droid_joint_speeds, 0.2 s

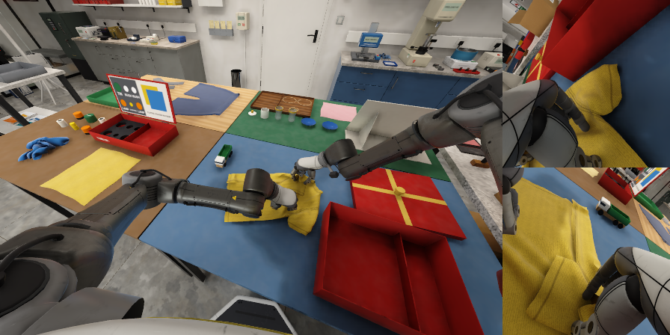R joints 97 42 -142 93 51 16 42, 656 -138 29, 0 0 -100, 31 95 0, 18, tips 15 27 134, 17 75 135, 7 47 80, -11 44 72. L joints 51 33 -77 118 36 -55 8, 505 -62 19, 25 2 -97, -8 100 0, 21, tips 14 -24 134, 16 -77 135, 7 -47 80, -11 -43 71. Torso joints 746. Base. Head 9 46. Camera 137 11 626, 69 10 -72, 15 -99 0

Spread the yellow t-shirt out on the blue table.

[0.00, 0.00, -0.01, 0.00, 0.01, 0.00, -0.01, 0.90, -0.001, 0.036, -0.005, 0.000, -0.030, -0.005, 0.000, 0.000, -0.016, 0.000, 0.000, -0.015, 0.00, 0.00, 0.00, 0.00, 0.00, 0.00, 0.00, 0.79, 0.000, 0.000, 0.000, 0.000, 0.000, 0.000, 0.000, 0.000, 0.000, 0.000, 0.000, 0.000, 0.000, 0.000, 0.000, 0.00, 0.00, 0.00]
